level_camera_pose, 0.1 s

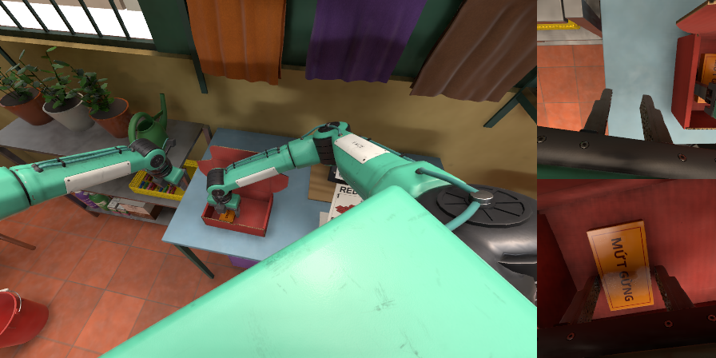R -158 771 389, 1 100 -1, 97 -1 -22, 67. L -328 647 436, 4 98 17, 92 3 -38, 35. Base. Head -30 54. Camera 790, 0 81 58, 100 0 0
R460693347501600499597499478067 L418662359504598517592503462035 B500500500 E500500

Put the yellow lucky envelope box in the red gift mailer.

R460685347501600499597499478067
